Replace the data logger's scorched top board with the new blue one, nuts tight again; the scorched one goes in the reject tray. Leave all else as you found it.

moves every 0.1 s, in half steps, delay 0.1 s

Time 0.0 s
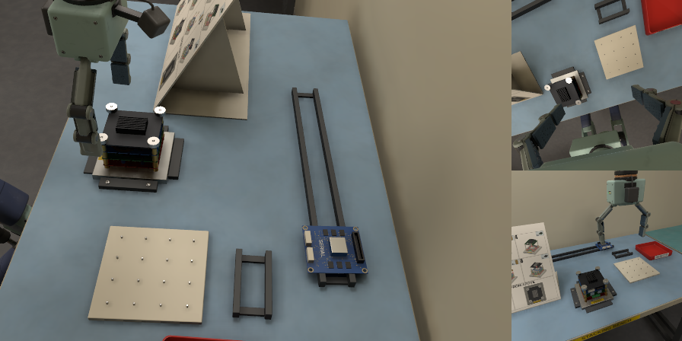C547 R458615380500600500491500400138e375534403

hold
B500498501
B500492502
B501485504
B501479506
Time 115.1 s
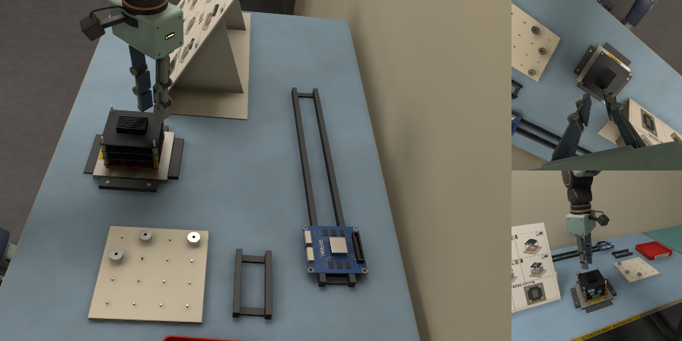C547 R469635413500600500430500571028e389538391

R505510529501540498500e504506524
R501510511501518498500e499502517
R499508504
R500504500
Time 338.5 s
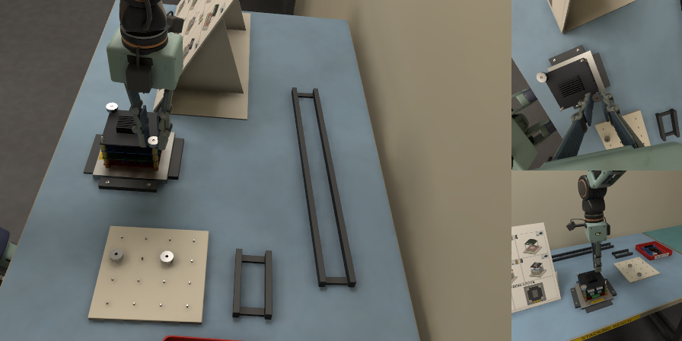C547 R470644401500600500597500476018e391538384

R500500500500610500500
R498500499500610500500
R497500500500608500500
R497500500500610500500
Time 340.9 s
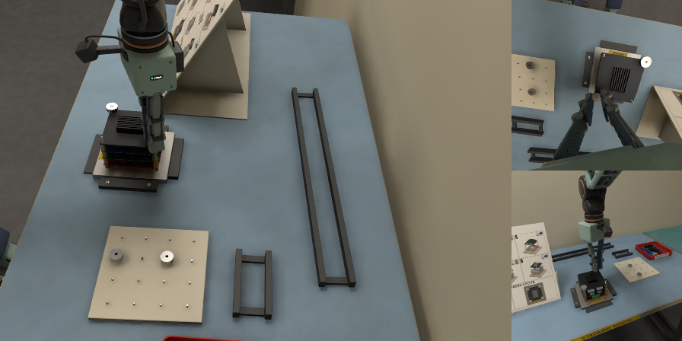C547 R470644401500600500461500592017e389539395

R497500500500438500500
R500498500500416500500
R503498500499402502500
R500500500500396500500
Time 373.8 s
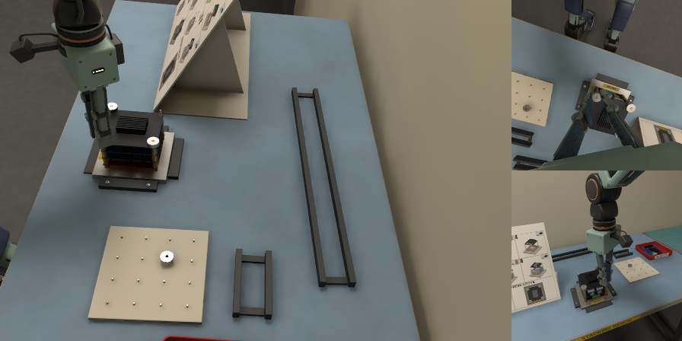C547 R448643402500600500447500585017e373534381

R500500500500440500500
R500500500500416500500
R500500500500402500500
R500500500500396500500
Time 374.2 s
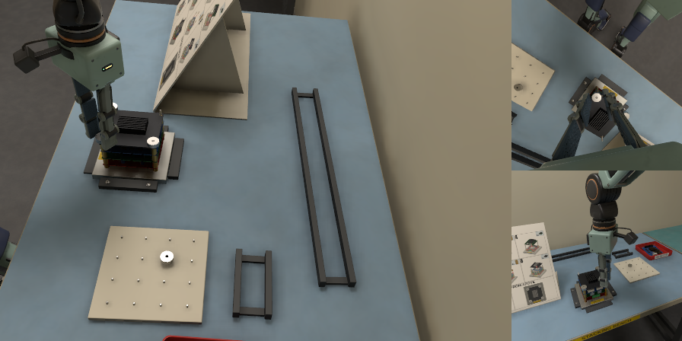C547 R448643402500600500419500558027e373534381

R500500500500396500500
R500500500500396500500
R500500500500394500500
R500500500500394500500
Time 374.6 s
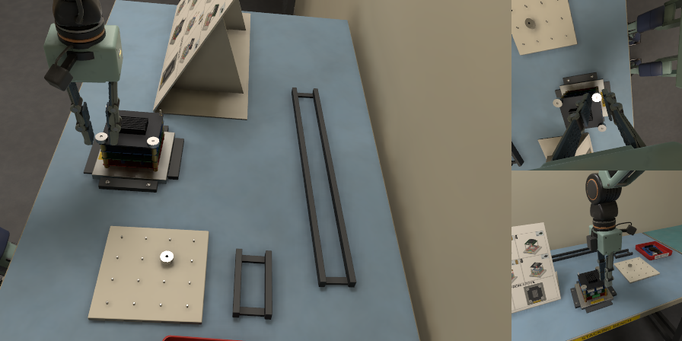C547 R448643402500600500401500483027e372534381

R500500500500396500500
R500500500500394500500
R500500500500394500500
R500500500500396500500
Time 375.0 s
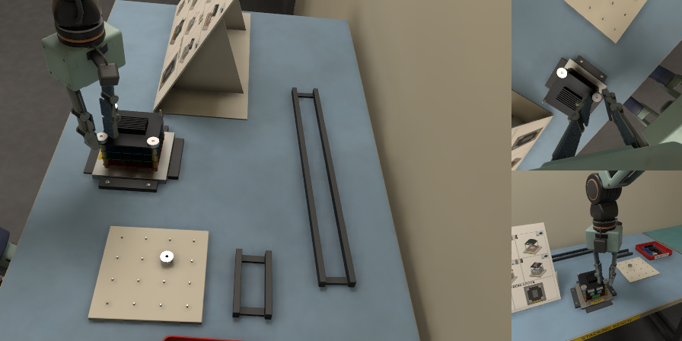C547 R448643402500600500444500417027e372534381

R500500500500396500500
R500500500499394502500
R500500500497396500500
R500500500500396500500
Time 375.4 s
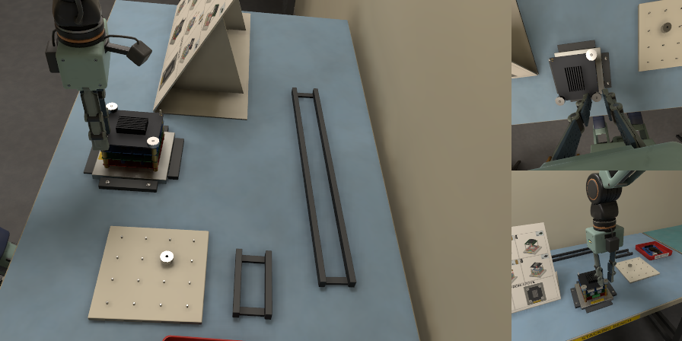C547 R448643402500600500521500402027e373534381

R500498500500396500500
R500500500500396500500
R500500500500396500500
R500500500500396500500
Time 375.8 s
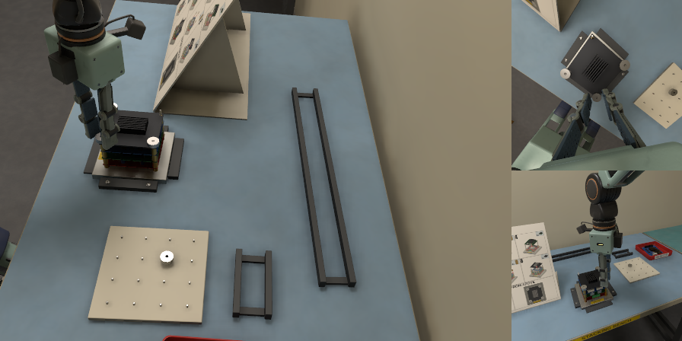C547 R448643402500600500585500447027e372534381

R500500500500396500500
R500500500500394500500
R500500500500396500500
R500500500500394500500
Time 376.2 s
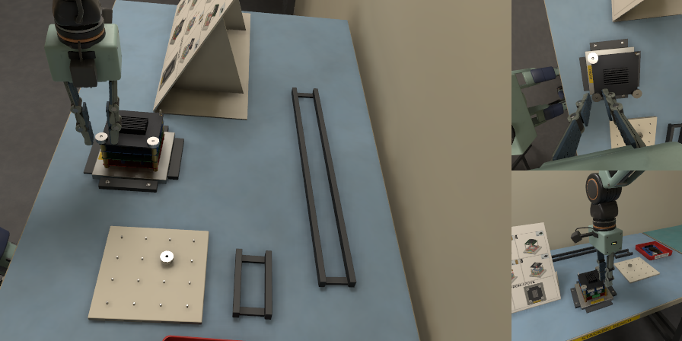C547 R448643402500600500597500523027e372534381

R500500500500396500500
R500500500498396499500
R500500500498396499500
R500500500500410500500
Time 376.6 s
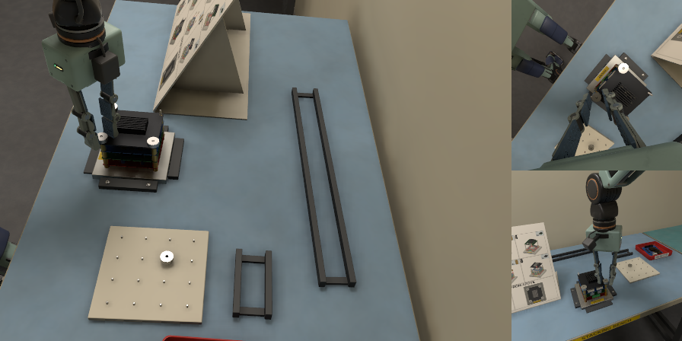C547 R448643402500600500551500586027e372534380

R500500500500436500485
R500500500500490500500
R500500500500544500500
R500500500500580500500
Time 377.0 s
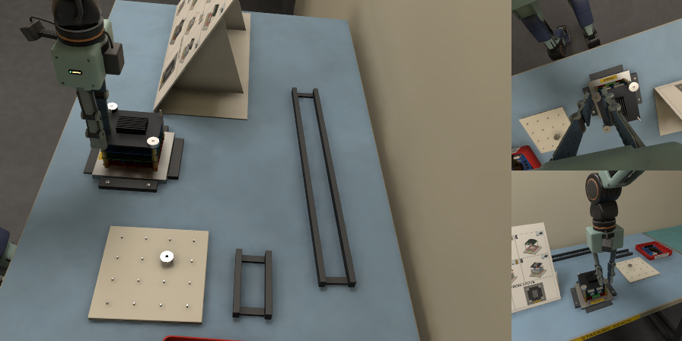C547 R448643402500600500510500599018e372533380

R500500500500598500500
R500500500500606500494
R500500500500604500500
R500500500500604500500
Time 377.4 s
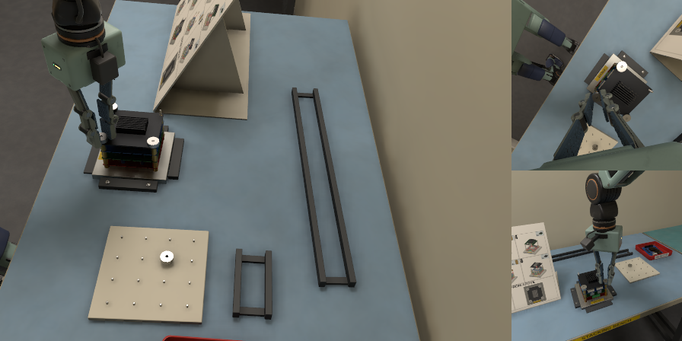C547 R448643402500600500572500570017e372534381

R500500500500606500500
R500500500500604500500
R500500500500606500500
R500500500501604498500
